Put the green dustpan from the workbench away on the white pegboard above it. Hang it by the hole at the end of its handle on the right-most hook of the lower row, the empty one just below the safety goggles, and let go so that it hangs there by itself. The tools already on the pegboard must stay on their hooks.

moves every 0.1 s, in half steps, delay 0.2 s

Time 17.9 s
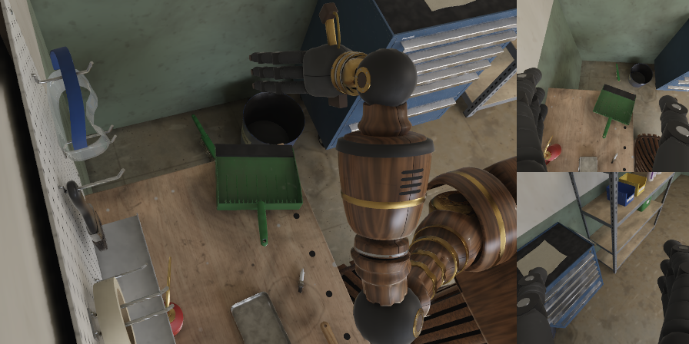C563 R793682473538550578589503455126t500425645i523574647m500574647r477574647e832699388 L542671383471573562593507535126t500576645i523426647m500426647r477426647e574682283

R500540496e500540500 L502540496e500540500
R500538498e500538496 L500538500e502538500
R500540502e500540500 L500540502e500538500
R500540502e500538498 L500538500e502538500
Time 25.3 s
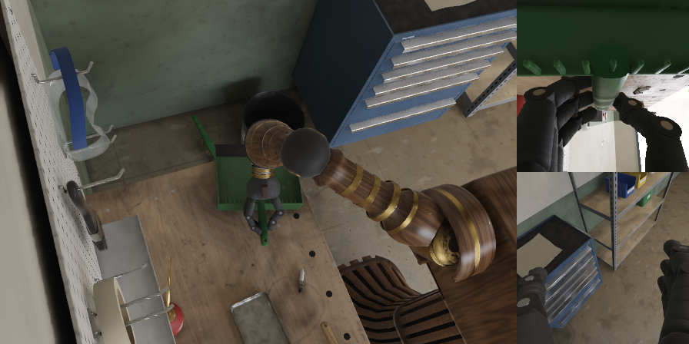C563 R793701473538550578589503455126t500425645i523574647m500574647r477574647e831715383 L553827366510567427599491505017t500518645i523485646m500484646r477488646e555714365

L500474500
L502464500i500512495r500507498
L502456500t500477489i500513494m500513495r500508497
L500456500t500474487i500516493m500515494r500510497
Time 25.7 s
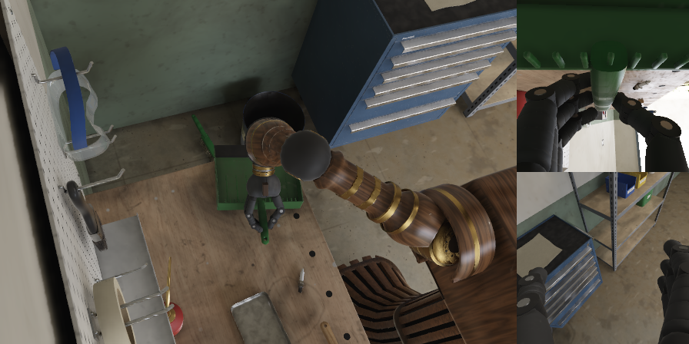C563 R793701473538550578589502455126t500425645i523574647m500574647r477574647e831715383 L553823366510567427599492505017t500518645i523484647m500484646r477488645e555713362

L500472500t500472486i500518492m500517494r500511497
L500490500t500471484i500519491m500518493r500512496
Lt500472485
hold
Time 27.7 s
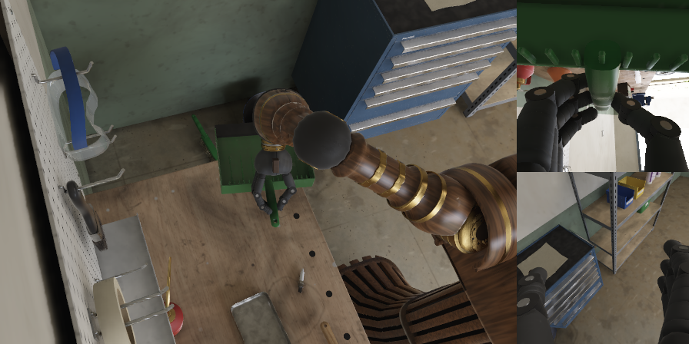C563 R793673472538550578589502455126t500425645i523574647m500574647r477574647e830686380 L553788366510568427600492505016t500517644i523484647m500483646r477488645e554683355

Lt500473486i500521490
hold
L500498500
hold
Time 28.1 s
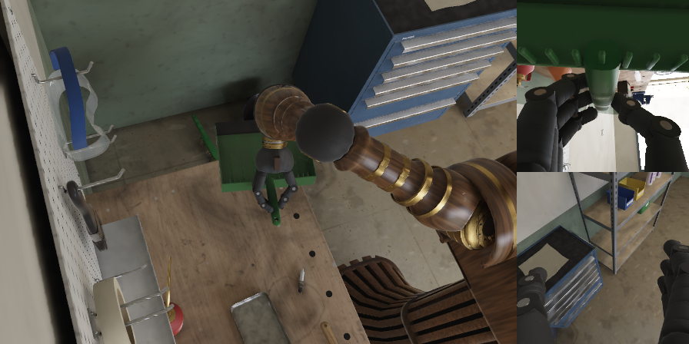C563 R793671473538550578589503455126t500425645i523574647m500574647r477574647e831685384 L553785366510568427600492505016t500517644i523484647m500483646r477488646e554679355

L498496500
L481478506500508502500
L455458511497518506500
L435442515493526511500
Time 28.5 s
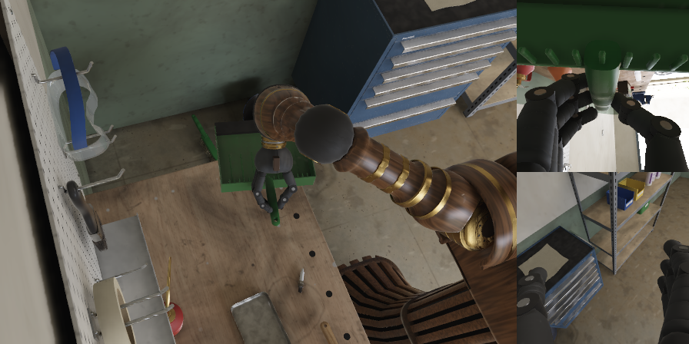C563 R793670472538550578589503455126t500425645i523574647m500574647r477574647e831685383 L552785366509568427600492505016t500517644i523484647m500483646r477488646e554679355

L427434515493528513500
L425432516493528513500i500521489m500520491r500510497
L425432516493528513500
L425432516491530513500
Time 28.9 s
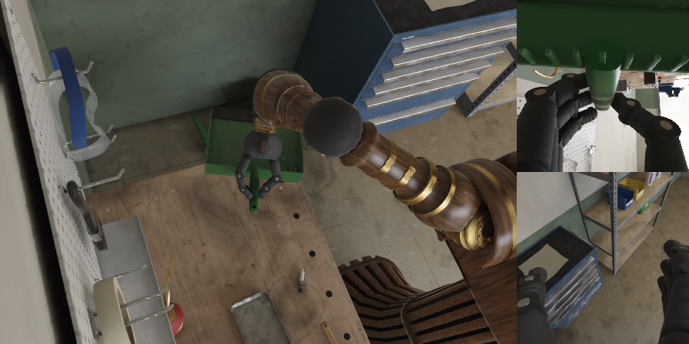C563 R793670473538550578589503455126t500425645i523574647m500574647r477574647e831685383 L537772369490563423599499486016t500517644i523484647m500483646r477488646e557674356

L427432517491530513500
L428432519489530513500
L428430519489530511500
L430430521489530511500
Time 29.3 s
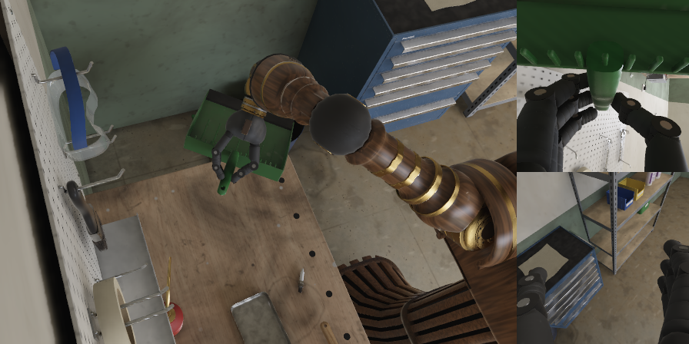C563 R793670473538550578589503455126t500425645i523574647m500574647r477574647e831685383 L520757373467555423593506464016t500517644i523484647m500483646r477488646e559670355

L428432523489528511500
L426434524491528513500
L426436524493528515500
L428436523496526517500
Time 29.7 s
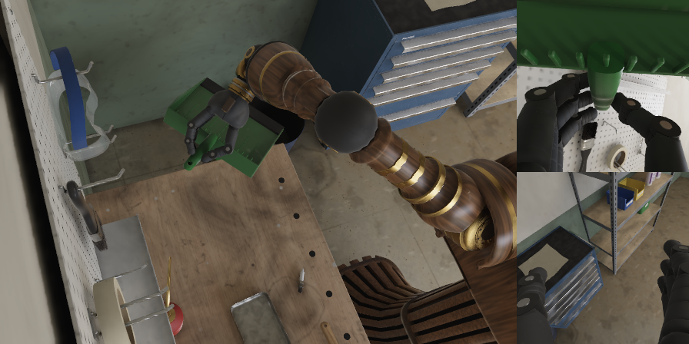C563 R793670473538550578589503455126t500425645i523574647m500574647r477574647e831685383 L503742378446543428582509444016t500517644i523485647m500483646r477488646e560668355

L428436523498526516500
L434436521498524516500
L441442516498522516500
L463462510499514510500t500474487
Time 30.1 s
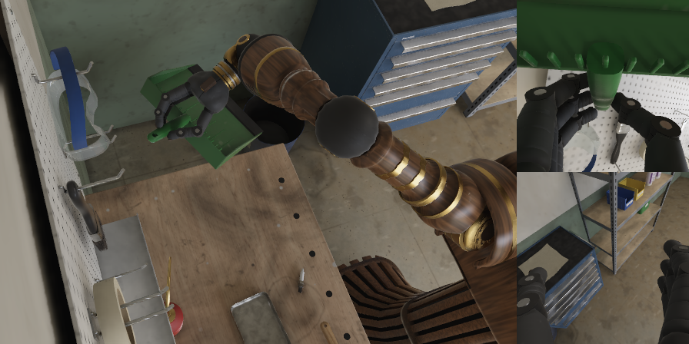C563 R793670473538550578589503455126t500425645i523574647m500574647r477574647e831685383 L486728383428533438568516429016t500517644i523485647m500483646r477487646e560667352

L488484503500506504500
L500496502
hold
hold
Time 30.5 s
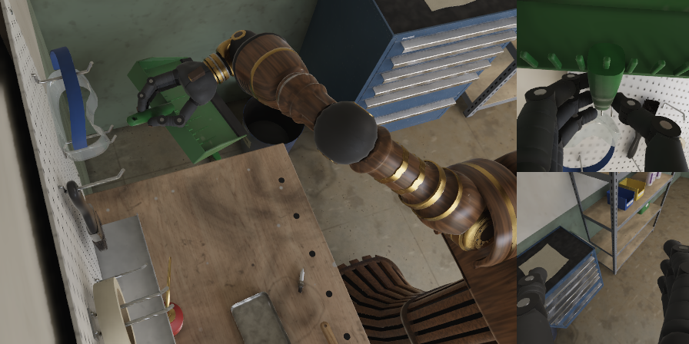C563 R793670473538550578589502455126t500425645i523574647m500574647r477574647e831684384 L479721385421526444561519423016t500517644i523485647m500484646r477487646e559667350

R503498494
R500498496 L503492488
R496498502 L501482486500496502500
L498466478500494504500
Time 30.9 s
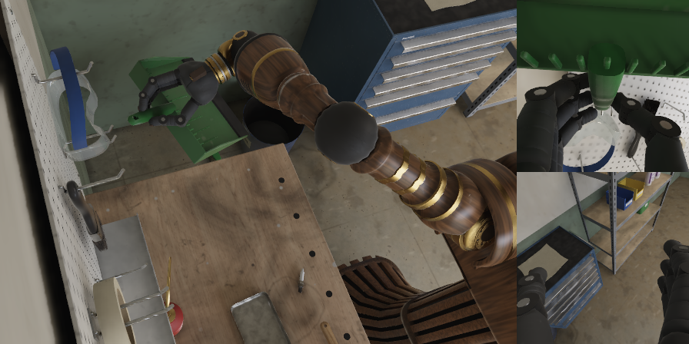C563 R794670472538550578589503455126t500425645i523574647m500574647r477574647e831685383 L480721385421526445561519423016t500517644i523485647m500484646r477487646e559667349

R500500500 L492448463
R505498493 L488444459502498500500
R507498489 L483458474i500521489m500521490r500509497
L479478490
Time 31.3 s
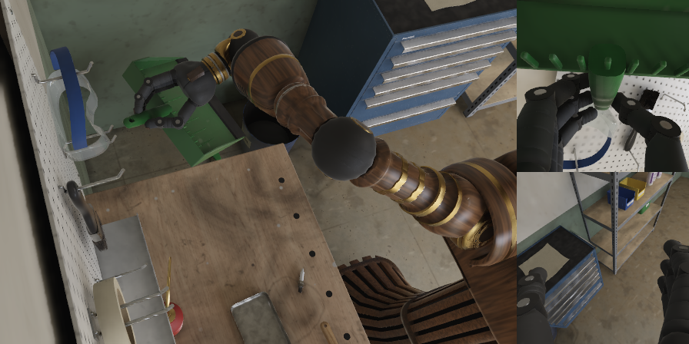C563 R792670473538550578589502455126t500425645i523574647m500574647r477574647e830683382 L478713379422524442562520425016t500517644i523485647m500484646r477487646e558667342

R501502506 L478494500
L482504502
hold
hold
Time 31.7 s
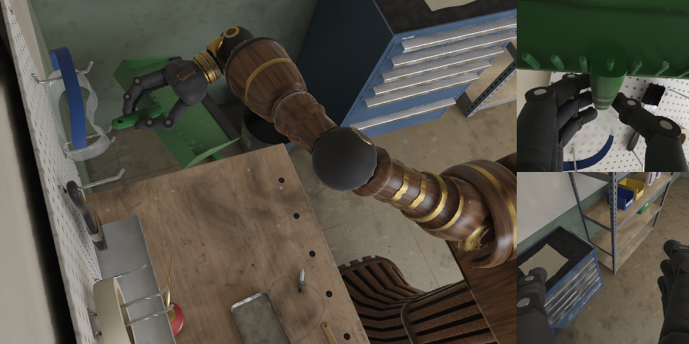C563 R793670472538550578589503455126t500425645i523574647m500574647r477574647e831684383 L474709376422524442563520425016t500517644i523485646m500484646r477488646e558668339

hold
hold
hold
hold
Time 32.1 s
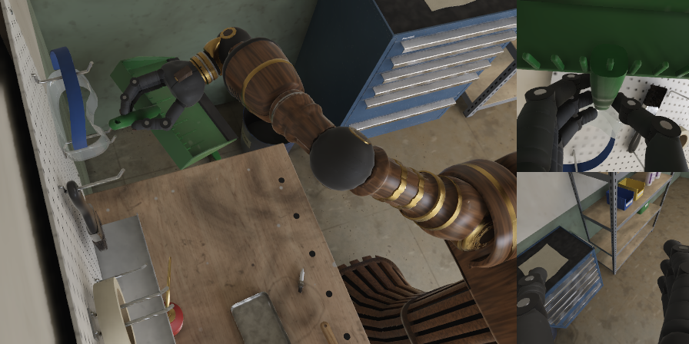C563 R793670472538550578589503455126t500425645i523574647m500574647r477574647e831684383 L473709376422524442563520425016t500517644i523485646m500484646r477488646e557668339

L500500500502500498500
hold
L502498496
R504498496 L502496498
